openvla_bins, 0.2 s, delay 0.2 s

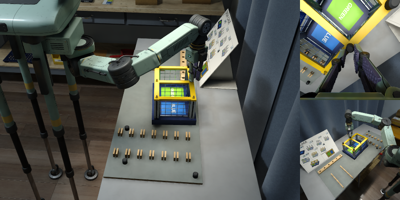R 194 -104 1358, -1 78 62, 76 -40 51, 19. Base. Camera 1767, 0 -78 -62

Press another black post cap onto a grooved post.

128 131 130 128 128 128 17 128 128 128
